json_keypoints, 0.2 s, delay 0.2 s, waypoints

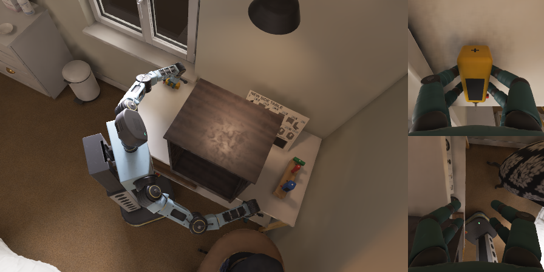R 554 -435 831, 0 0 -100, -65 -76 0, 50, tips 18 -33 131, 19 33 131, -19 33 132, -19 -33 131. L 433 609 767, -19 18 -96, -71 -71 1, 34, tips 19 24 130, 19 -26 131, -19 -26 131, -19 25 130. Base. Camera 133 -518 2448, 21 35 -91, 94 -34 8
{"right": {"points": [554.0, -435.7, 951.3, 577.1, -408.8, 831.4, 531.2, -462.2, 831.3], "thumb": [18.2, -33.4, 131.0], "index": [18.6, 33.3, 131.0], "middle": [-18.6, 33.5, 131.5], "ring": [-18.6, -32.7, 131.3]}, "left": {"points": [455.4, 587.4, 882.7, 413.3, 590.2, 767.1, 451.8, 628.5, 766.8], "thumb": [18.6, 24.2, 129.8], "index": [18.6, -26.3, 130.9], "middle": [-18.6, -26.0, 130.8], "ring": [-18.6, 24.6, 130.5]}, "base": [0.0, 0.0, 0.000]}

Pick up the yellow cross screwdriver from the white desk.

{"right": {"points": [553.9, -436.0, 952.3, 576.9, -409.2, 832.4, 531.2, -462.4, 832.2], "thumb": [18.1, -33.3, 131.1], "index": [18.6, 33.0, 131.0], "middle": [-18.6, 33.3, 131.6], "ring": [-18.6, -32.8, 131.4]}, "left": {"points": [455.4, 587.4, 946.7, 418.5, 595.4, 831.1, 446.6, 623.3, 830.8], "thumb": [18.5, -14.7, 106.9], "index": [18.6, 28.1, 88.1], "middle": [-18.6, 28.0, 87.9], "ring": [-18.6, -28.4, 89.4]}, "base": [0.0, 0.2, 0.000]}
